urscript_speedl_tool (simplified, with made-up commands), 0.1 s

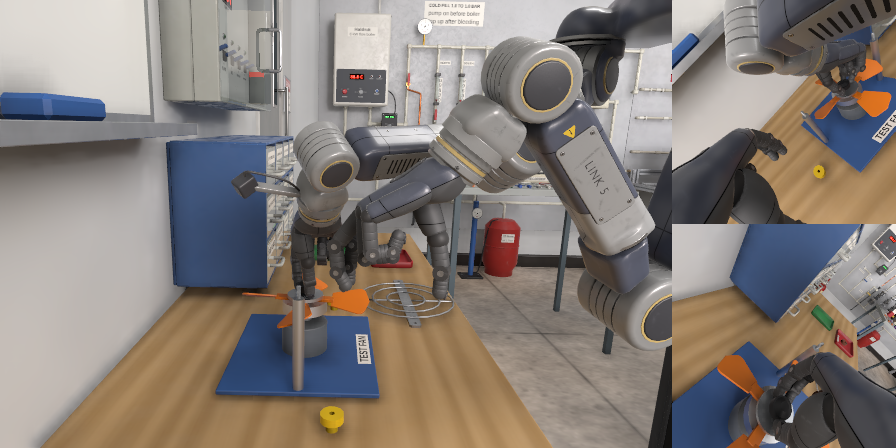R -43 244 689, 0 100 0, -15 0 99, 20, tips 9 29 123, 24 63 125, 6 64 125, -11 43 56, -22 42 51. L 64 162 473, 0 100 0, 96 0 -27, 84, tips 15 3 124, 24 -97 126, 7 -96 125, -10 -40 66, -21 -39 59. Base. Camera 359, 0 21 98, 100 -2 0

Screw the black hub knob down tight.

right: speedl(in_tool([0.000, 0.000, 0.000, 0.00, 0.00, 0.00]), a=5)
right: rq_move(200)
right: set_thumb([-0.001, -0.022, 0.000])
right: set_index([0.001, 0.021, 0.001])
right: set_middle([-0.009, 0.020, 0.000])
right: set_ring([0.000, 0.000, 0.000])
right: set_little([0.000, 0.000, 0.000])
left: speedl(in_tool([0.000, 0.000, 0.000, 0.00, 0.00, 0.00]), a=5)
left: rq_move(30)
left: set_thumb([0.000, 0.000, 0.000])
left: set_index([0.000, 0.000, 0.000])
left: set_middle([0.000, 0.000, 0.000])
left: set_ring([0.000, 0.000, 0.000])
left: set_little([0.000, 0.000, 0.000])
set_base([0.000, 0.000, 0.00])
